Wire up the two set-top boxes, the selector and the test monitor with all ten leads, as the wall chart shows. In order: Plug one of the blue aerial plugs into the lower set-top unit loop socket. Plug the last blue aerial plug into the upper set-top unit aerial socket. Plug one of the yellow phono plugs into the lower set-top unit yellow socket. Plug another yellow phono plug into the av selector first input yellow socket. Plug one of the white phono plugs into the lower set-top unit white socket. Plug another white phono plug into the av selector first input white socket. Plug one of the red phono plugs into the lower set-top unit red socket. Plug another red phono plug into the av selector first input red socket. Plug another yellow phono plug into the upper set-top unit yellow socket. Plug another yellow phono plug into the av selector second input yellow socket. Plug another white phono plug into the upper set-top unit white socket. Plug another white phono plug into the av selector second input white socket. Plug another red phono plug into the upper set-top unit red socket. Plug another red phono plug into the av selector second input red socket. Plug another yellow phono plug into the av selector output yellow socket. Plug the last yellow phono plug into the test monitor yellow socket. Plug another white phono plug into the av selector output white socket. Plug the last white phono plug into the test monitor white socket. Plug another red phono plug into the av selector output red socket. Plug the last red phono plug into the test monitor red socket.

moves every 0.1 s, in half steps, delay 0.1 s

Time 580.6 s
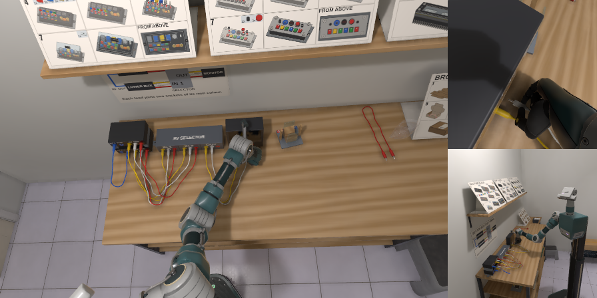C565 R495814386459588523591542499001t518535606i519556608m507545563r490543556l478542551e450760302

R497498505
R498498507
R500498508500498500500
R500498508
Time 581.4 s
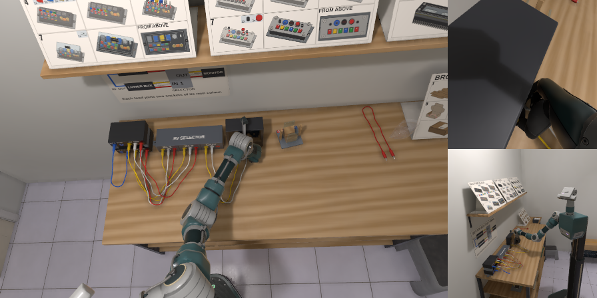C565 R495814390459588523591542499001t517535606i519556608m507545563r490543556l478542551e452758304

Rt501505498i501494497
Rt501506497i501493496
Rt502507497i502492496
R499496501t502510495i502489494l500500501
R497496505t503517491i504483489m500500501r500500501
R497496511t503520488i504481486
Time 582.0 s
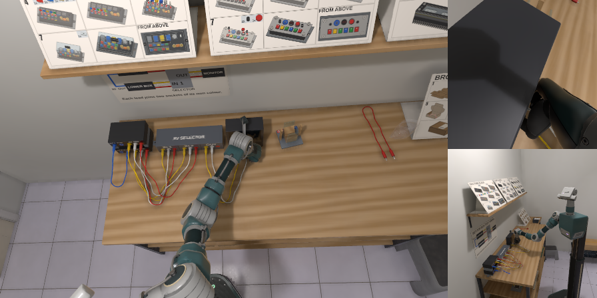C565 R495814390459588523591542499000t517535606i519555608m507545563r490543556l478542551e452757305

R498496515t504521487i505480486
R498496515r500500499
R498496515m500500499
R499496517l501500499
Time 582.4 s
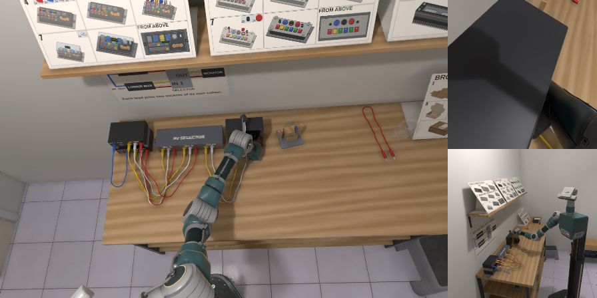C565 R495814392459588522591542499000t516536605i519555608m507545563r490543556l478542551e453756307

R499496517501500499500
hold
hold
hold
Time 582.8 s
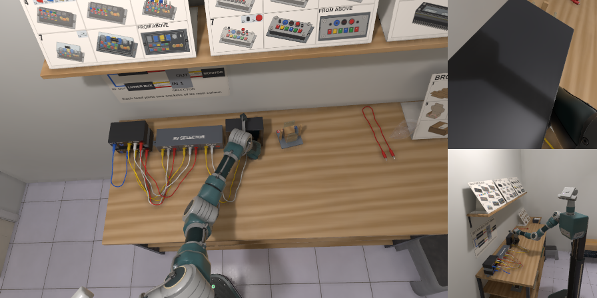C565 R495814393459589522591542499000t516536605i519555608m507545562r490543556l478542551e454755307

R499496499t502511494i502489493
R499498490500500500500t499500500i500499500
R499498490t500499500i499501500
Rt499498500
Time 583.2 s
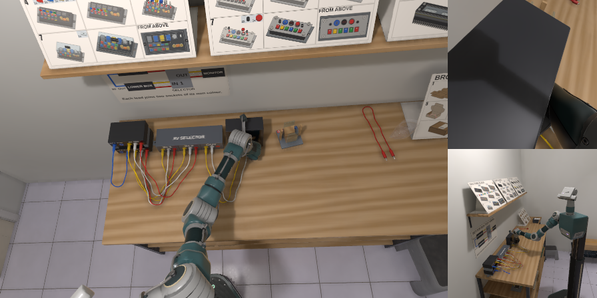C565 R495814393459589523591542499001t516535606i520557609m507545562r490543556l478542551e453756306

R498498491500500500500t499498500i499501499
R499498493t499497500i499502499
Rt500493500i498509499m500499504r500498504l500499503
Rt501494500m500499506r500499504
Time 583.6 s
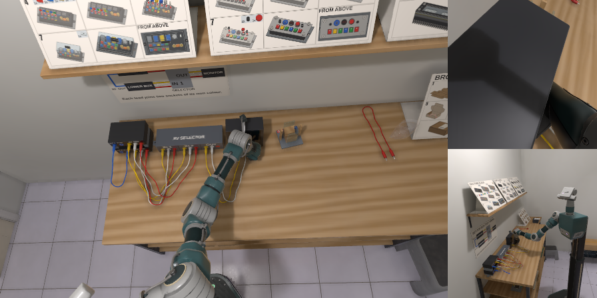C565 R494814392459589522591542499007t516530606i518561608m507544563r490542557l478541551e453756306

R502492496t501498500i499505500m500500507r500498507l501498506
R506482492t501501500m499500506l500499504
R511472482i500499500m499500505r500500503l500500503
R511464471t501501500m500500504r500500502l500500502
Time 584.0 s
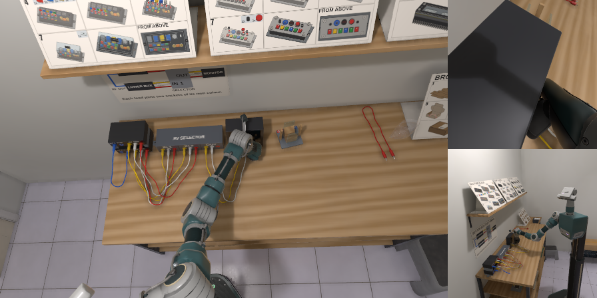C565 R496811390460589523591542499011t517528606i517566608m506544572r490541563l478540557e452757305

R511460452503500500500m500500502r500500502
R509460438506500500500m500500501
R506466441506500500500r500500502l500500501
R504474453
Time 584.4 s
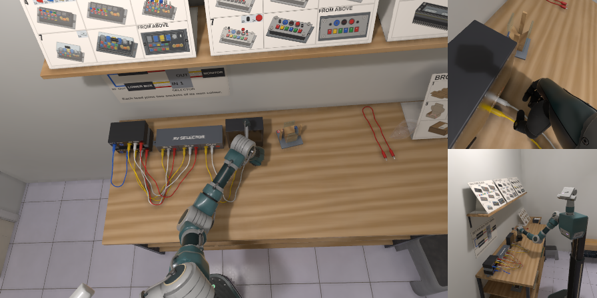C565 R498803380460588525591542500010t517529606i517565608m506543574r490541565l478540558e447762298

R501486475
R500496492500498500500
Rl501499501
hold
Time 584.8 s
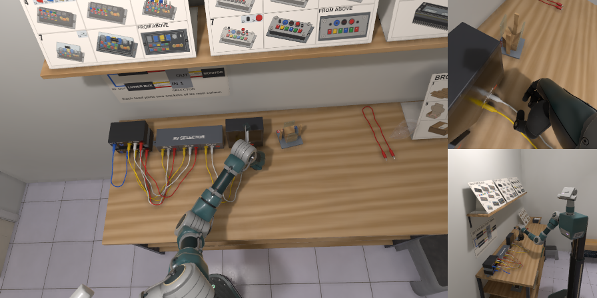C565 R498802377460588525591542500010t517529606i517565608m506543574r490541566l478539559e446763297

R503498495t500497500i500503500
R523498493500496494500t499491500i499508500
R552500489498492486500t498486503i498513501
R584502486497488476500t497485509i498516509
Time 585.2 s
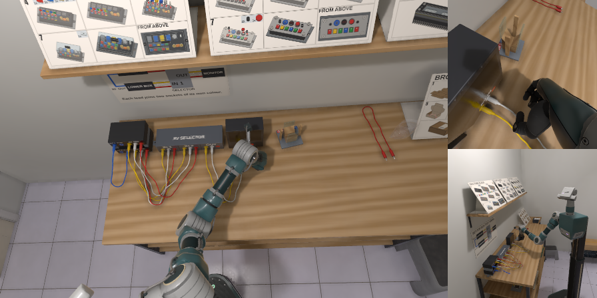C565 R503802376463590524593537503023t517520607i516573608m506544574r490541566l479539560e449764296

R607504482497484470500t498486514i498517517
R617502478498482467500t500485514i500513514
R616502477499482466500t501488509
R603500480500484470500t502494504i501503502
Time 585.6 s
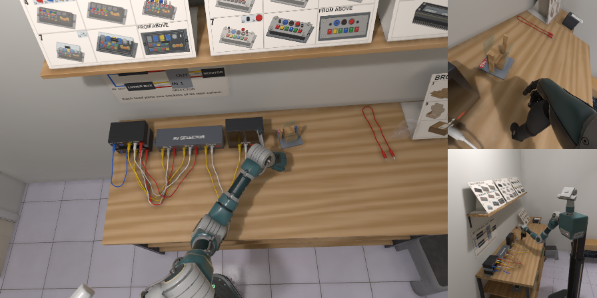C565 R528803372482597518598515514051t515501624i515592625m506544574r490541566l479539560e463767292

R586502482500488476500t501498501
R563502486502492482500t500499500i500502500
R542500490502494487500t499499500
R520498493
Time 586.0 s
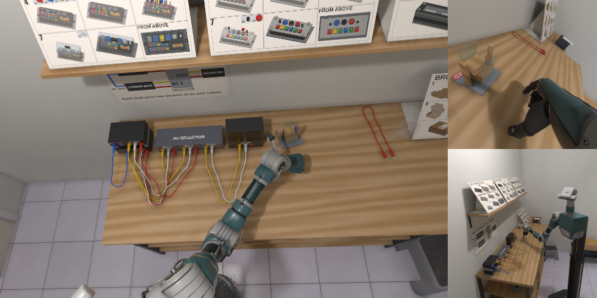C565 R543803369495598517598502521055t516499625i515594625m506544574r490541566l479539560e472768288

R506498497500500497500t499500500
hold
hold
hold
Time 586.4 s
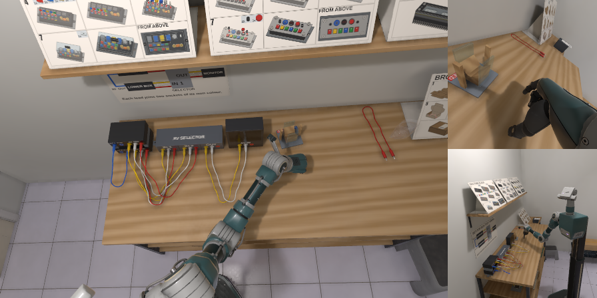C565 R543803369496598517598500522055t515499625i515595625m506544574r490541566l479539560e472768288

B498497500
B493491500
B488484500
B483478500
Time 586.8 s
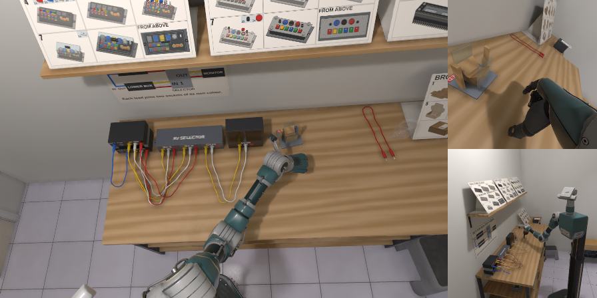C565 R547803370496598517598500522055t515499625i515595625m506544574r490541566l479539560e476768288

B478473501
B474467501
B470463501
B468459501
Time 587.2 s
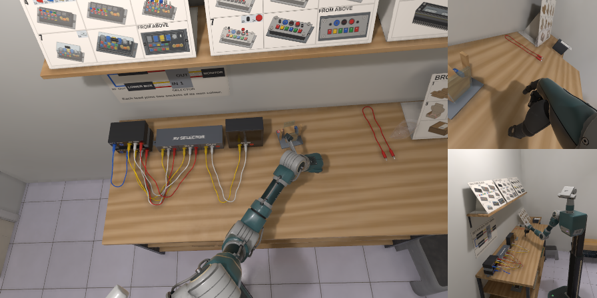C565 R564803369496598517598500522055t515499625i515595625m506544574r490541566l479539560e493768288

B465456501
B464453501
B462452501
B462452501
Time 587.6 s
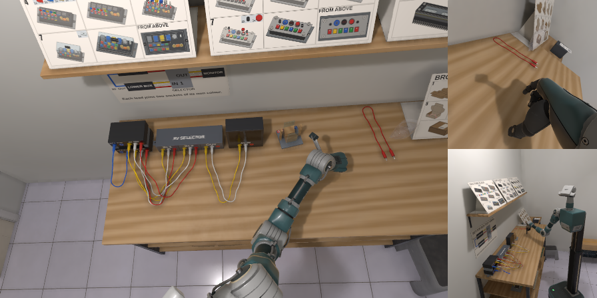C565 R588803370496598517598500522055t515499625i515595625m506544574r490541566l479539560e517768288

B462452501
R499496496 B463453501
B464454501
B467457501
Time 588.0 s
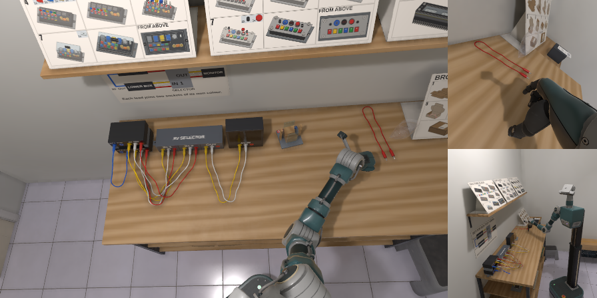C565 R614803370496598517597500522055t515499625i515595625m506544574r490541566l479539560e543768288

B470461501
B473465501
B476470501
B480476501
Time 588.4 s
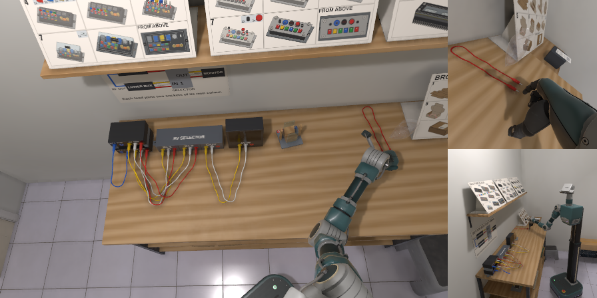C565 R633803370496598517597500523055t515499625i515595625m506544574r490541566l479539560e562768288

B485482501
B491488500
B496494500
hold
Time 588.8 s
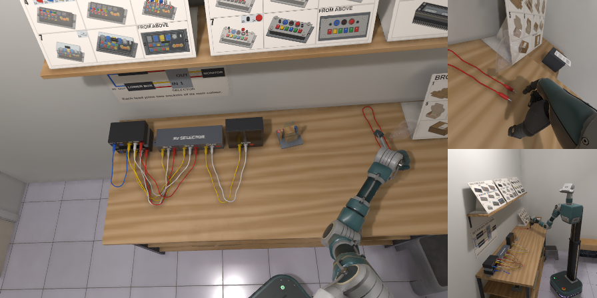C565 R640803370495598517597501523055t515499625i515595625m506544574r490541566l479539560e569768288

hold
hold
hold
hold
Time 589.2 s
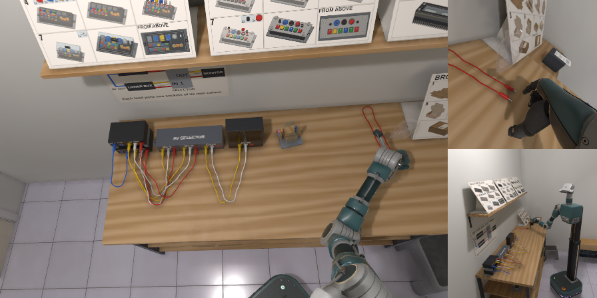C565 R639803370496598517597500523055t515499625i515595625m506544574r490541566l479539560e569768288

hold
hold
R497502508498502504500
R495508521498502510500
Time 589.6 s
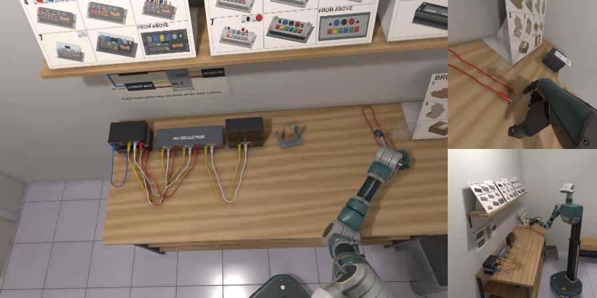C565 R639803371495598517597502522055t515499625i515595625m506544574r490541566l479539560e569767289

R493514534496504514500
R491516538496504517500
R493518534496504514500
R493522522498504510500
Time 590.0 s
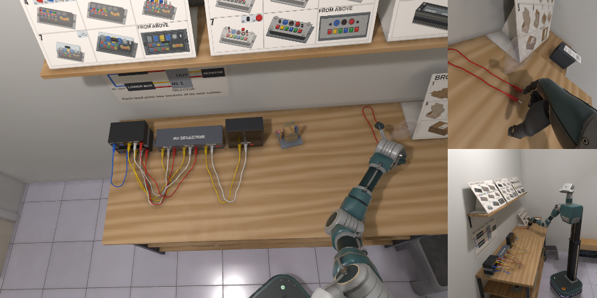C565 R637807379484598514597513519055t515499625i515595625m506544574r490541566l479539560e572761298

R495522510500502506500
R500518503
R507510499
R514504498
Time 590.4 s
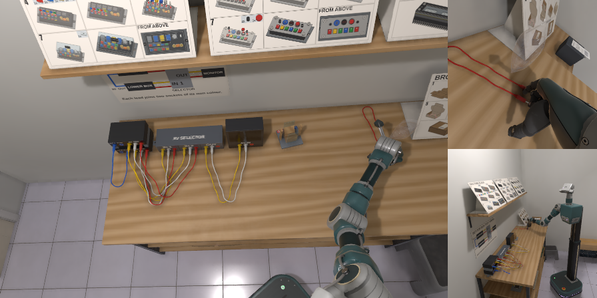C565 R637812381482597514597515519055t515499625i515595625m506544574r490541566l479539560e574759300

R523498501
R527498503
R527498503
R523498501t500502500i500496500
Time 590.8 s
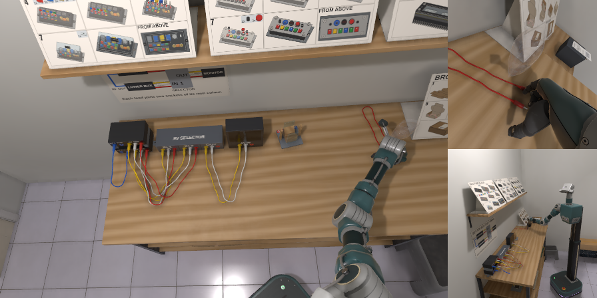C565 R643812382482597514597515519055t515499625i515594625m506544574r490541566l479539560e579756301

Rt500505499i499491493
R502500496500500497500t500509493i500487486
R497502497502500493500t500511486i501488484
R497504497503500492500t501511484i502490489
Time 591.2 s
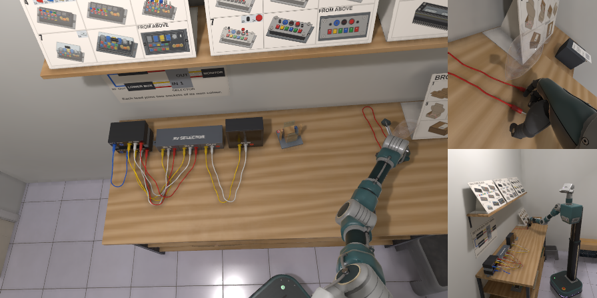C565 R644812382484598514597513519037t515510618i516579612m506544574r490541566l479539560e579756301

R497504497503500492500t501509488i501490495
R499504496500500492500t501512494
R496504496500500492500i501495500
R496504496503500492500t501509500i501495501
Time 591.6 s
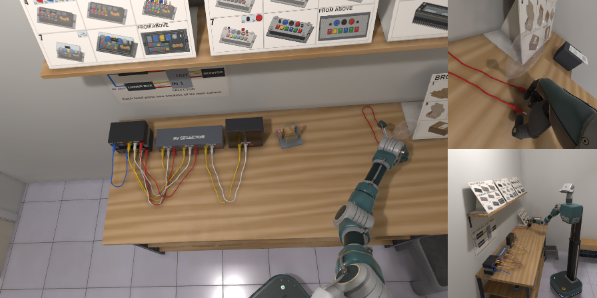C565 R644814382490598515598507519019t517523606i517569607m506544574r490541566l479539560e578758300

R497504497503500492500t500499500i500498500r500500499
R499504496502500493500t500504498i501492497m500500498r500500498l500501498
R497504497502500493500t500499500i500499500m500500501r500499500l500501500
R497502497500500494500t501502500i500500501m500500501
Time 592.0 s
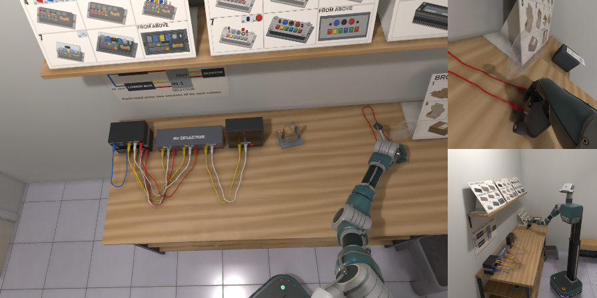C565 R644815382495598517598501519012t517527605i518563606m506543573r490540565l479539559e576760298

R499502496t500503499i500497499m500500501r499500500l500499500
R500502497501500499500t501511496i502489495m500500497r500500497l500500498
R500504497t500501500i500499500m500501500r500501500l500499500
R500504497t500498502i499505502m500500501r500500501l500500501
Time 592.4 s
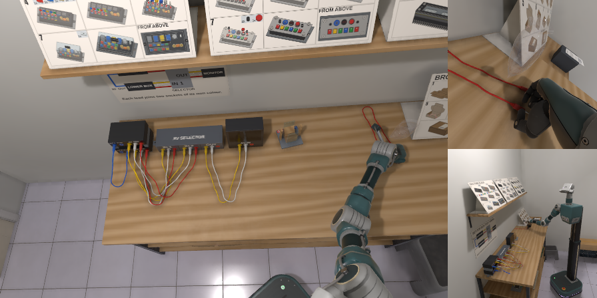C565 R644816382497598517598500519003t518533604i519558605m506543572r490540564l479539558e576760298

R499504496
R499504496
R499506496
Rt500499500
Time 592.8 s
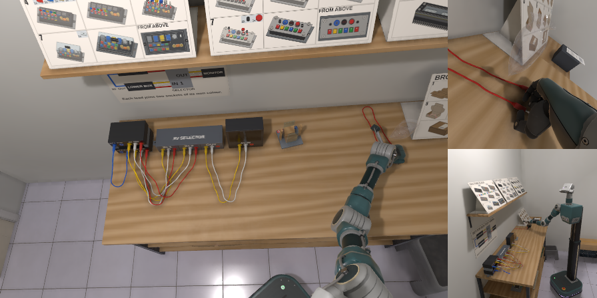C565 R644818382497598517598500519010t517529606i518565607m506543574r490540566l478539560e577760298

R500500497
hold
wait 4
R497496497
hold
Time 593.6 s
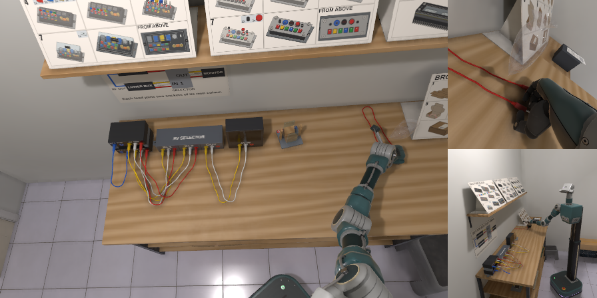C565 R644818382497598517598500519011t517528606i518565607m506543574r490540566l478539560e577760298

hold
hold
R499500496
R499502496
R499506496
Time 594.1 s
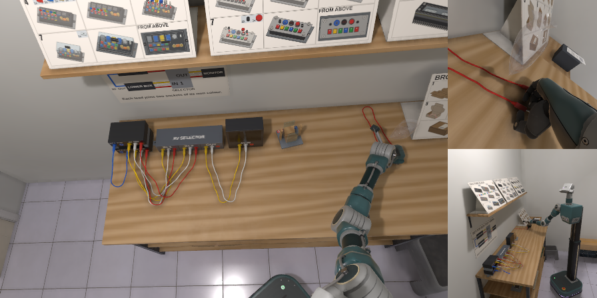C565 R644818382497598517598500519011t517528606i518565607m506543574r490540566l478539560e576760298

R502506496
R502506496
R499508496
R499510496
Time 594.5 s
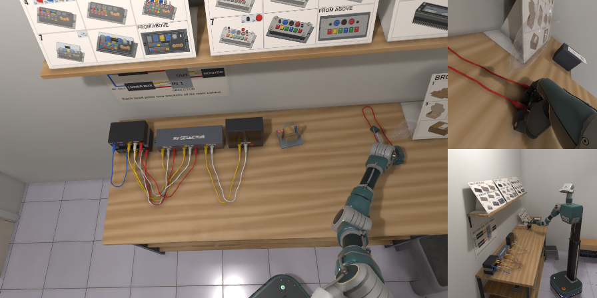C565 R644820382497598517598500519011t517528606i518565607m506543574r490540566l478539560e577760298

R499498496
hold
Ri500501501
hold
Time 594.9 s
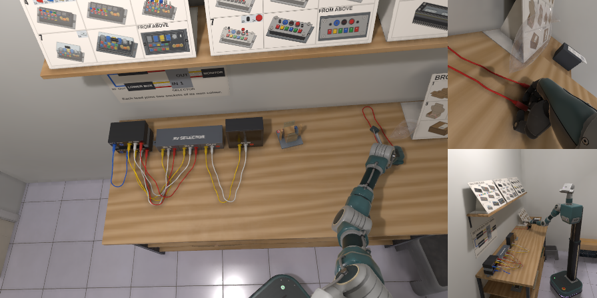C565 R644820382497598517598500519011t517528606i518565607m506543574r490540566l478539560e577760298

hold
hold
Rt500504500i500496500
R497500497t500505500i500495500
hold
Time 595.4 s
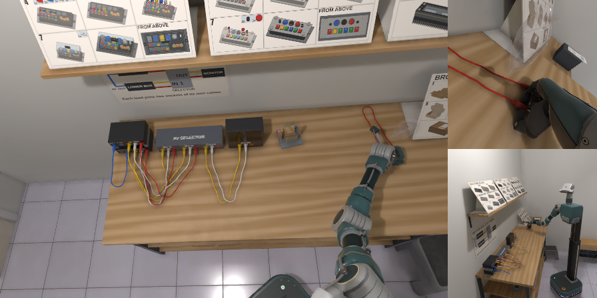C565 R644820382497598517598500519007t517531606i518563608m506543574r490540566l478539560e577760298

Ri500495500
Ri500495500
Rt500502500
Rt500503500i500495500
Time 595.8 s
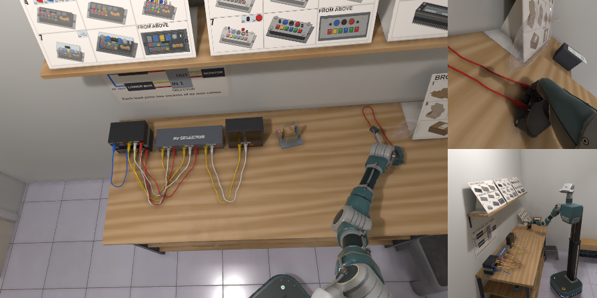C565 R644820382497598517598500519002t517533606i518558608m506543574r490540566l478539560e577760298

Rt501502499i501497499
R500498497t501510494i502490494m500500498r500501498l501500498
R500490497t502517490i503484489m500500497r500500497
R497476494t502514492i503487491m500500497r500500497l501500497
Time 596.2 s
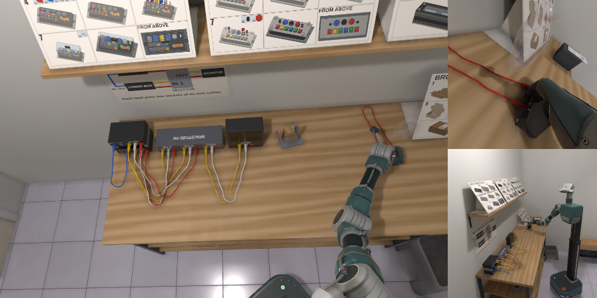C565 R644819382497598517598500519000t518535605i519556607m506543572r490540564l479539558e577760298

R498462480t502514493i503486492m500500497r500500497
R496456463t502513494i502487493m500500497r500500497l501500497
R493462442500502500500t501512494i502488493m500500497r500500497
R484472428499506501500m500500497r500500497l500500498
